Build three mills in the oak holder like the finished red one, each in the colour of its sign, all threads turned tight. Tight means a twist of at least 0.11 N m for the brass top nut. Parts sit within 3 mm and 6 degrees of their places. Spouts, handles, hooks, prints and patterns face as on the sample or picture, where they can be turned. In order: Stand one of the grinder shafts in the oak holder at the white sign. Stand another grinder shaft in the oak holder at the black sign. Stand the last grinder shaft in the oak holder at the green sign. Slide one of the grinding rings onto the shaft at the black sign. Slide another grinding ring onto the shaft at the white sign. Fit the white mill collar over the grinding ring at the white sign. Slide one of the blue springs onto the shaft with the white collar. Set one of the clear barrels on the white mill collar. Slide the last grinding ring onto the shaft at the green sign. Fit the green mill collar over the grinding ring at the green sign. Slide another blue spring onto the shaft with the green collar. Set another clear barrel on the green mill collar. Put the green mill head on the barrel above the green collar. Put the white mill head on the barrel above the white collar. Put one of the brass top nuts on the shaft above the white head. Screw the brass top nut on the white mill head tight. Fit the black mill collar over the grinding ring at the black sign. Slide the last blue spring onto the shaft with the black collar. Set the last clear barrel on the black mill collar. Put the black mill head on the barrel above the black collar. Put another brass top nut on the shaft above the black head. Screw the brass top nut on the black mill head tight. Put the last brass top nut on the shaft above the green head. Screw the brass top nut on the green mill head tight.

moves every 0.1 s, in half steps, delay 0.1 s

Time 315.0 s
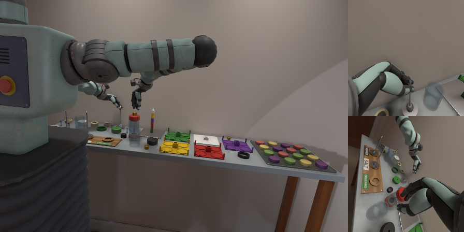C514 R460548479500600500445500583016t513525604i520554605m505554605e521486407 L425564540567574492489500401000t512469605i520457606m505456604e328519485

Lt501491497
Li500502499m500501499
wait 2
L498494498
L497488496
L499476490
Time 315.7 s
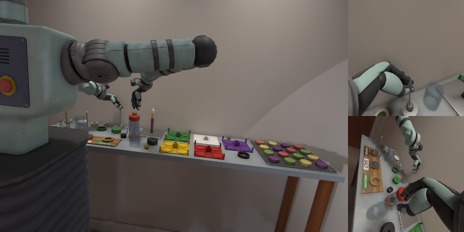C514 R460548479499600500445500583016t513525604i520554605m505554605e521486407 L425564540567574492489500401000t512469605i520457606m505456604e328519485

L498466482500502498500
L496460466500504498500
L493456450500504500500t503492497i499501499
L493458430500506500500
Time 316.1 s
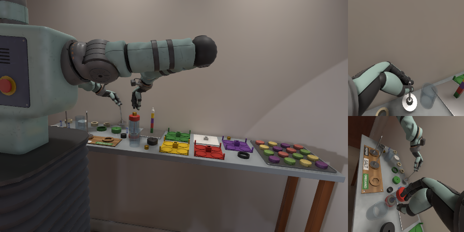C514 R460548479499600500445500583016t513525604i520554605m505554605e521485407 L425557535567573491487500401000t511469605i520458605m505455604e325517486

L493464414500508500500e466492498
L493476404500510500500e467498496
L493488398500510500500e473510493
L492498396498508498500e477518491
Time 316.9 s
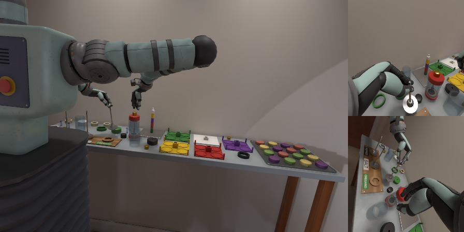C514 R460548479499600500445500583016t513525604i520554605m505554605e521486407 L422554493566573484476501403000t512469605i520458606m505455604e313524482

L496520454498506500500
L496516472
L496510484500502500500
hold
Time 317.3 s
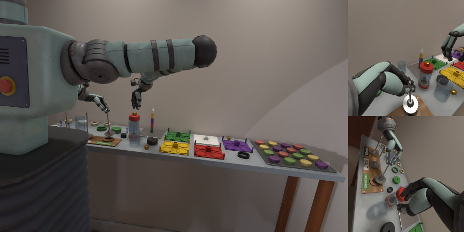C514 R460548479499600500445500583016t512525604i520554605m505554605e521486407 L422558487566573482473500404000t513469605i520458606m505455604e313528480

hold
hold
hold
hold
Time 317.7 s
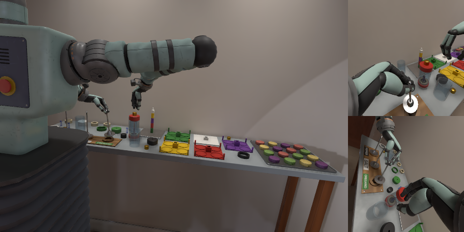C514 R460548479499600500445500583016t513525604i520554605m505554605e521486407 L422559486565573481473500404000t513469605i520458606m505455604e312528480

hold
hold
L496498497
L495498493500502500500e496494501
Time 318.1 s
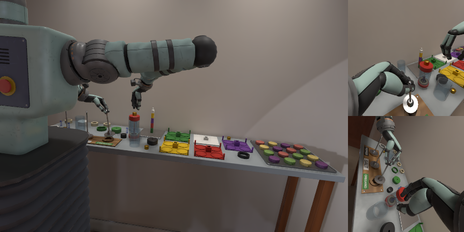C514 R460548479500600500445500583016t513525604i520554605m505554605e521486407 L422559486565573481473500404000t513469605i520458606m505455604e312528480

L494500489500504500500e494494501
L494500485500506500500e494498499
L494502487e494502499
L495500491500502500500e496500501
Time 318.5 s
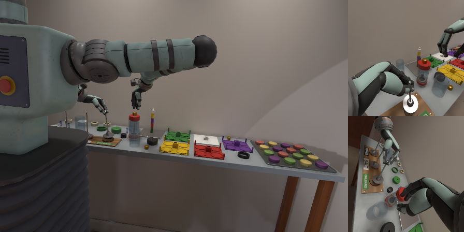C514 R460548479499600500445500583016t513525604i520554605m505554605e521486407 L421559484565573479470500405000t513469605i520457606m505455604e311528480

L495498493e498500500
Le498500500
L498496498
hold
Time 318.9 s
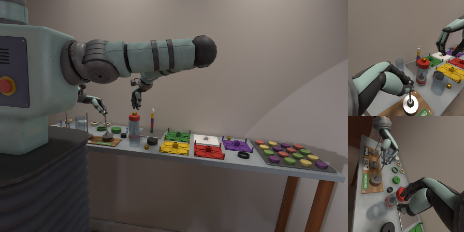C514 R460548479500600500445500583016t513525604i520554605m505554605e521486407 L420560483565573479470500405000t513469605i520457606m505455604e311528479

hold
L498498498502502498500
hold
L497500496500502500500
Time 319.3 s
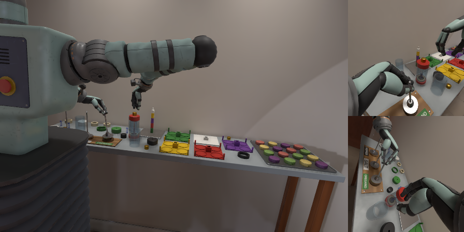C514 R460548479500600500445500583016t512525604i520554605m505554605e521486407 L420560483565573479469500405000t513469605i520457606m505455604e311528479

L497502496
L496502497500502500500
L495504495
L497504496
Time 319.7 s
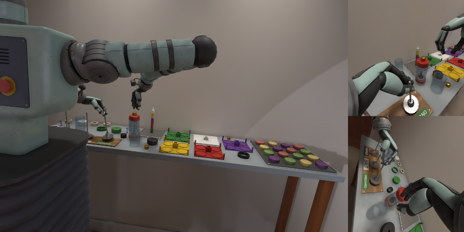C514 R460548479499600500445500583016t513525604i520554605m505554605e521486407 L420561483564573478467500405000t513469605i520457606m505455604e310529479

L498504498
Lt502491497i500500499
L497500496
hold
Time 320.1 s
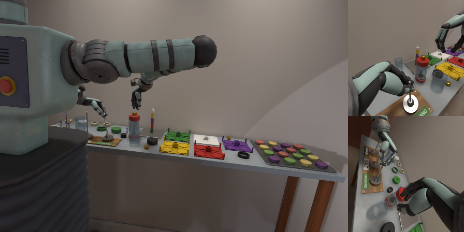C514 R460548479500600500445500583016t512525604i520554605m505554605e521486407 L420562483564573478467500405000t513469605i520457606m505455604e310530479

hold
hold
L502498502
L507498507
L509498507
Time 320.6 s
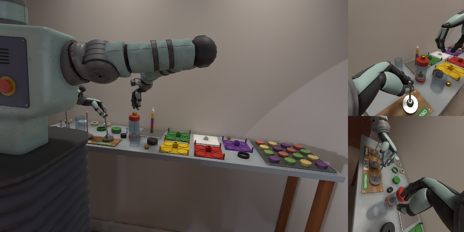C514 R460548479500600500445500583016t513525604i520554605m505554605e521486407 L421563483564573478467500405000t513468605i520457606m505455604e311530479

L511498507
L511498507
L509498507t502493498i500499500m500501500
Lt501498499i500501500
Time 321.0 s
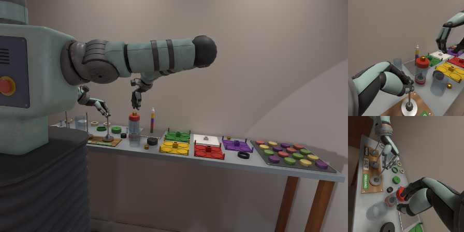C514 R460548479500600500445500583016t513525604i520554605m505554605e521486407 L424563485564573478467500405000t513468605i520456606m505456604e313530479

Lt500501500i499500500m500499500
Lt500501500i500499500m500498500
Lt500502500i500498500m500497500
Lt500502499i500497500m500496500
Lt500505499i500491500m500494500
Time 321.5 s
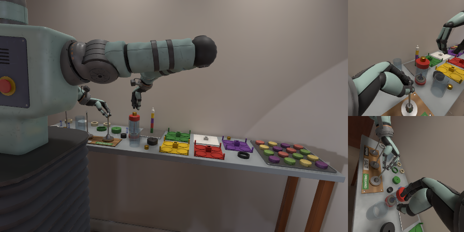C514 R460548479500600500445500583016t513525604i520554605m505554605e521486407 L424563485564573478467500405003t513471605i520456606m505454604e314530480

Lt500507500i500487500m500492501
Lt500505500i500488499m500495501
Lt500501500i500494499
hold
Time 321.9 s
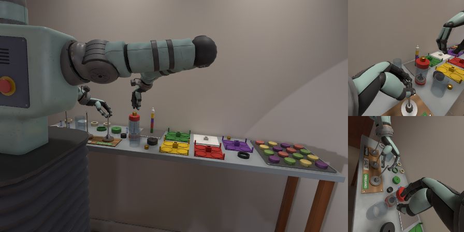C514 R460548479500600500445500583016t512525604i520554605m505554605e521486407 L424563485564573478467500405017t513477605i520447606m505447605e314530480

Li500501500
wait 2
L498482498t500506500i500494500m500493500
L496470501t500512500i500489500m500488500
L489468506500498500500t500516500i500484500m500483500e493470511
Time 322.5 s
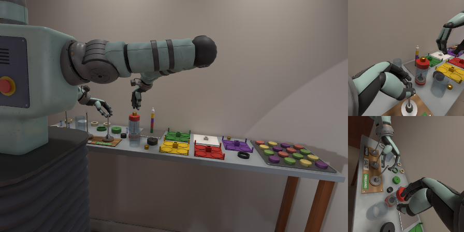C514 R460548479500600500445500583016t512525604i520554605m505554605e521486407 L424562485564573478467500405019t513476604i520445606m505445605e314529480

L476476513500496502500t500514500i500486500m500486500e483468508
L456488530501492506500
L435498545501488508500t500505500
L422506555499486510500
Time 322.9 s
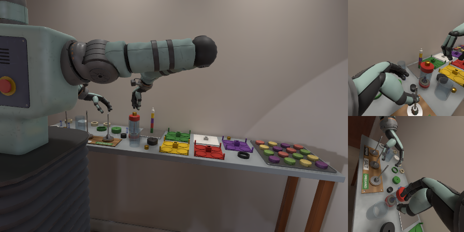C514 R461548479499600500445500583016t512525604i520554605m505554605e521486407 L419557489563575480471500404051t513492604i520428606m505428605e310523481

L417512559499486510500
L415516560501484510500
L417518557501484510500e451476482
L419518557501484510500e457474483
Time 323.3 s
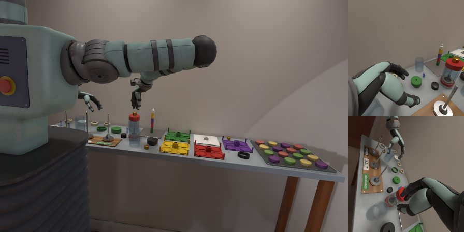C514 R460548479500600500445500583016t512525604i520554605m505554605e521486407 L399561504559580488483498401055t513495604i520427606m505427605e294517477

L419520559502484512500
L417522559502484512500
L417522559501484510500
L419522559499484510500
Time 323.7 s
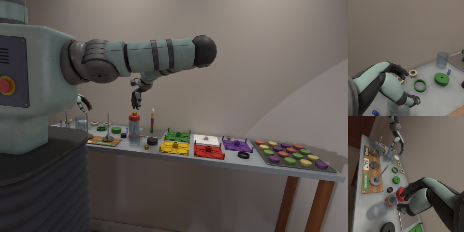C514 R460548479499600500445500583016t513525604i520554605m505554605e521486407 L381566518554584495495498400055t513495604i520427606m505427605e286513473

L421524557499484510500
L421526557502484512500e487490494
L421528557502484512500e491492495
L421528559501484510500e496498497
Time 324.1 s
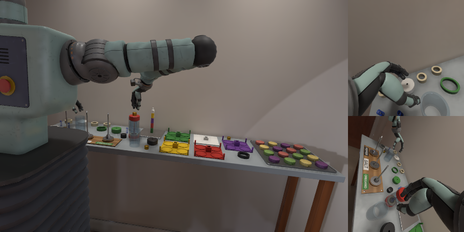C514 R460548479500600500445500583016t513525604i520554605m505554605e521486407 L363573531547588501507498400055t513495604i520427606m505427605e283511471

L423530557501484510500
L426534552501486510500
L434536547501486510500
L454534534501488508500
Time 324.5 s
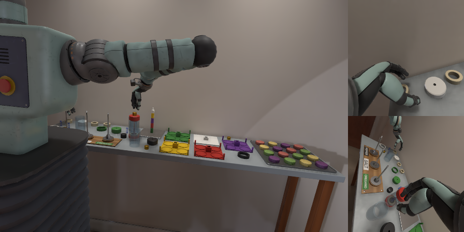C514 R460548479500600500445500583016t513525604i520554605m505554605e521486407 L346580544540591506518499402055t513495604i520427606m505427605e283513471

L472526520503492506500
L487514506503496504500
hold
hold
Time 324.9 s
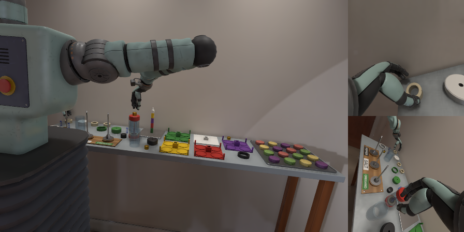C514 R460548479500600500445500583016t513525604i520554605m505554605e521486407 L341586548537593509523500403055t513495604i520427606m505427605e284515471

hold
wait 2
L502496500
hold
hold
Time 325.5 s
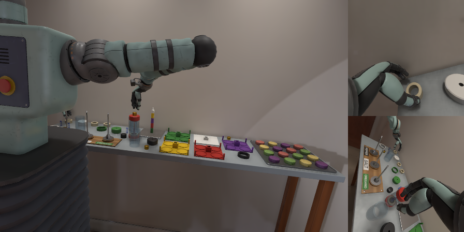C514 R460548479500600500445500583016t513525604i520554605m505554605e521486407 L341586548537593509523500403055t513495604i520427606m505427605e284515471

hold
L499512496
L501528496
L504532497
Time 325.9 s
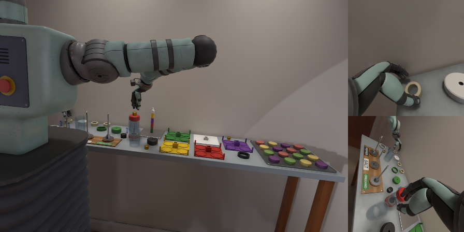C514 R460548479500600500445500583016t513525604i520554605m505554605e521486407 L341589548536593509523500403055t513495604i520427606m505427605e285518471

L502530498
L500516498
hold
hold
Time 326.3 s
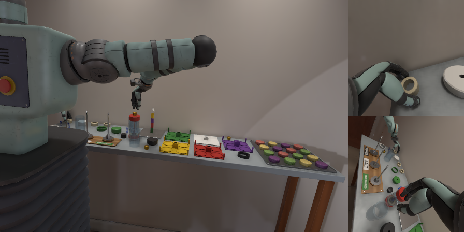C514 R460548479500600500445500583016t513525604i520554605m505554605e521486407 L342593548537593509523500403055t513495604i520427606m505427605e287521471

Lt500496500i500502500m500503500
Lt500494500i500504500m500505500
hold
Lt500495500i500504500m500505500
Lt500496500i500504500m500505500
Lt500496500i500504500m500505500
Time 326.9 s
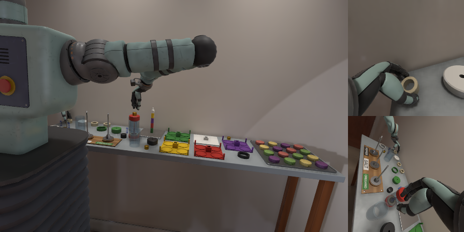C514 R460548479500600500445500583016t512525604i520554605m505554605e521486407 L342593548536593509523500403045t513489604i520431606m505432605e287521471

Lt500496500i500505500m500505500
Lt500501500i500505500m500499500
Li500505500m500499500
Lt500499500i500501500m500501500
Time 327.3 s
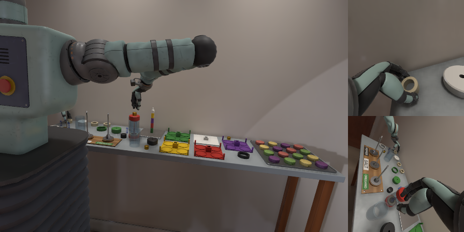C514 R460548479500600500445500583016t513525604i520554605m505554605e521486407 L342593548537593509523500403039t513488605i520436606m505435605e287521471

Lt500493499i500501499m500504499
hold
Lt500494500
Lt500496500i500502500
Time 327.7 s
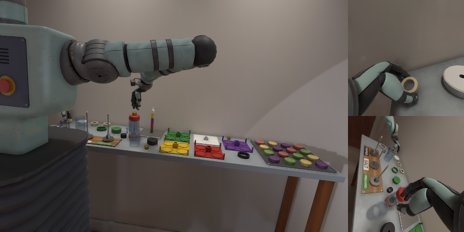C514 R460548479500600500445500583016t513525604i520554605m505554605e521486407 L342593548536593509523500403038t513487604i520436605m505436605e287521471

hold
Lt501495499
hold
L500496498
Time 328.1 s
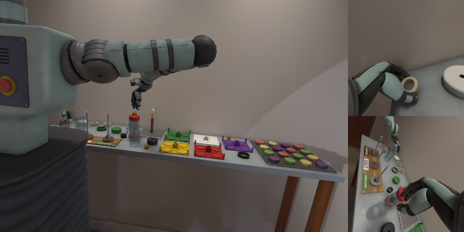C514 R460548479500600500445500583016t513525604i520554605m505554605e521486407 L342593548537593509523500403038t513487605i520436605m505436605e287521471

L500484498i500503500
L499470496500502500500t500494500e495474505
L504452485500508500500
L512436472500516500500
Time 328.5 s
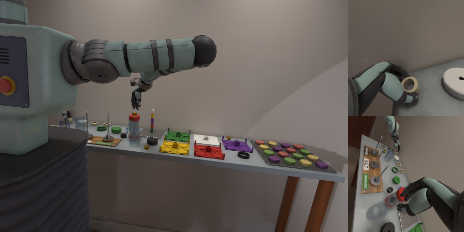C514 R460548479500600500445500583016t512525604i520554605m505554605e521486407 L342589548537593509522500402038t513487604i520437606m505436605e284516471

L522430455500522500500m500504499
L528428440498526500500t500493499
L533430429498528500500
L536436425500528500500
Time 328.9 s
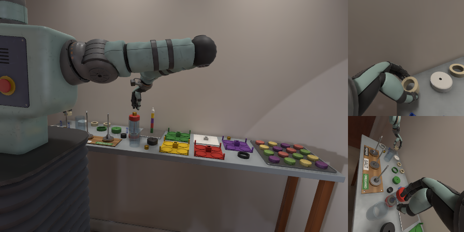C514 R460548479500600500445500583016t512525604i520554605m505554605e521486407 L346576539537593503508500400038t513487605i520437606m505436605e279508469

L538442422500526498500i499503499
L538444422498526498500
L538446420498528500500e489458489
L540450418498528500500
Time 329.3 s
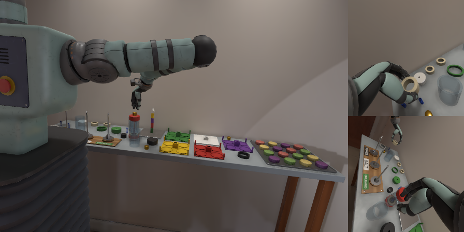C514 R460548479500600500445500583016t512525604i520554605m505554605e521486407 L354564523537593496489501401038t513487605i520437605m505436605e274500464

L541454416498528498500
L541456416500528498500
L540464418500526500500
L538476422498522500500
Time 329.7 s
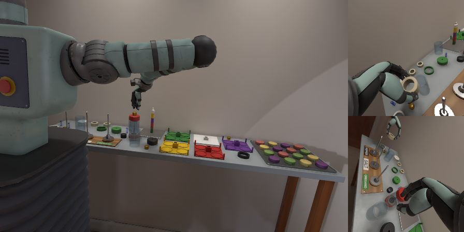C514 R460548479500600500445500583016t512525604i520554605m505554605e521486407 L363554505536593489469501405038t513487605i520437605m505436605e272493462

L529494442498518500500
L518506465500514500500
L506506483
L501500494498502498500
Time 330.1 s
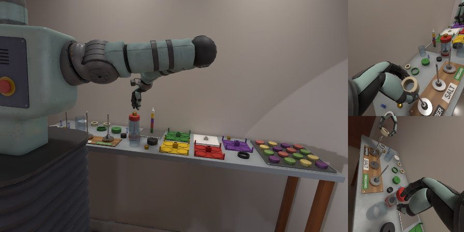C514 R460548479500600500445500583016t513525604i520554605m505554605e521486407 L369552492533593484456500410038t513487605i520437605m505436605e273493463

hold
hold
L499512496500500502500
L501530496499500504500
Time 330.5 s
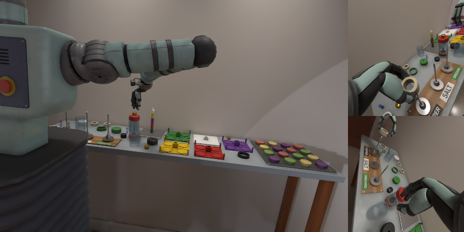C514 R460548479500600500445500583016t512525604i520554605m505554605e521486407 L369552492534593483455500411038t513487605i520437605m505436605e273493463

L501548496499500504500
L500560498
L498572498e509550505
L499580496
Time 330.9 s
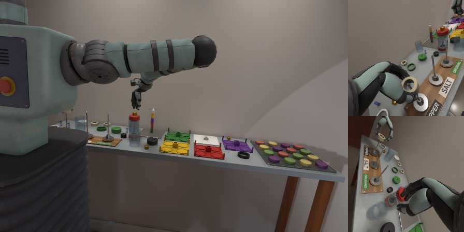C514 R460548479500600500445500583016t512525604i520554605m505554605e521486407 L370563491531593482455498411038t513487605i520437605m505436605e275500465

L499582496
L498576498
L498558498
L500540498
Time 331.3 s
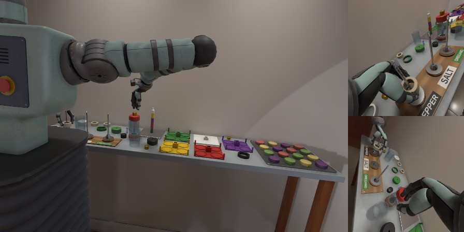C514 R460548479500600500445500583016t513525604i520554605m505554605e521486407 L370581491531593482455498411038t513487605i520437605m505436605e277513465

L500526498
L498516498t500495499i500502500m500503500
L500508498t500498500i500501500m500501500
Lt500501500i500499500m500499500
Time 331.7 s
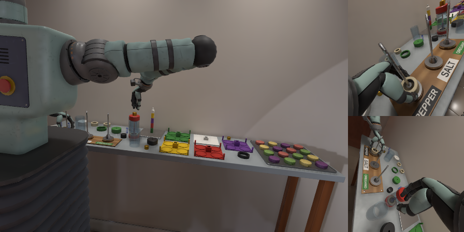C514 R460548479500600500445500583016t513525604i520554605m505554605e521486407 L370588491531593482455498411038t513487604i520437605m505436605e278519464

Lt500501500
Lt500502500i500498500m500498500
Lt500503500i500497500m500497500
Lt500506500i500494500m500494500
Li500493500m500493500
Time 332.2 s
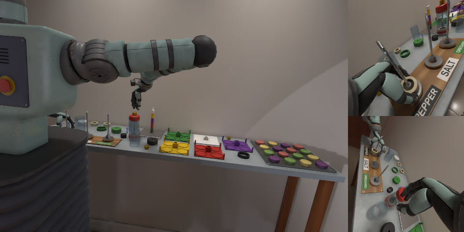C514 R460548479500600500445500583016t512525604i520554605m505554605e521486407 L370589491531593482455498411044t513490604i520434605m505433605e278519464

Li500494500
hold
hold
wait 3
L498482498
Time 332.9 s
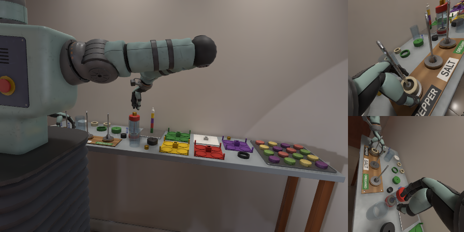C514 R460548479500600500445500583016t513525604i520554605m505554605e521486407 L370589491531593482455498411054t513494604i520427605m505427605e278519464

L498466498
L499448496e495460509
L498436498
L493440505500496500500
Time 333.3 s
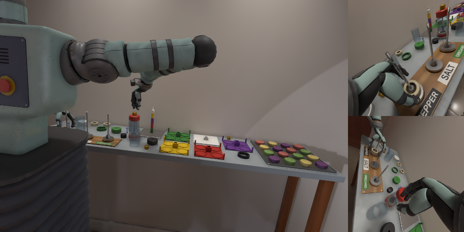C514 R460548479500600500445500583016t513525604i520554605m505554605e521486407 L369582491531593483455498411055t513494604i520427605m505427605e277514465

L488452516500492500500
L488462544500484500500
L494468575500474498500
L508476594502470498500
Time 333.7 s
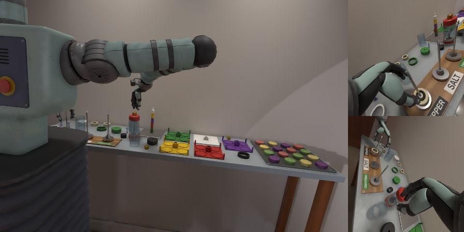C514 R460548479500600500445500583016t513525604i520554605m505554605e521486407 L367571499533593485464498407055t513494604i520427605m505427605e277506466

L521482602502468500500e548502542
L532492603502466500500e561510547
L539502600502466500500e569522545
L541514596502466500500e576530542
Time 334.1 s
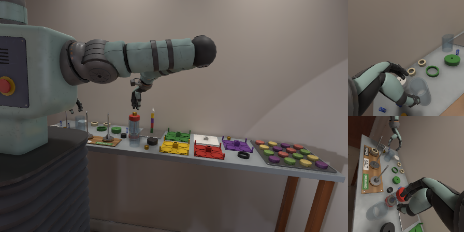C514 R460548479500600500445500583016t513525604i520554605m505554605e521486407 L372568519536593493485498401055t513494604i520427605m505427605e285506473

L540528592504466499500e584538537
L537546580504466499500
L532562562504468499500
L519562536502474500500
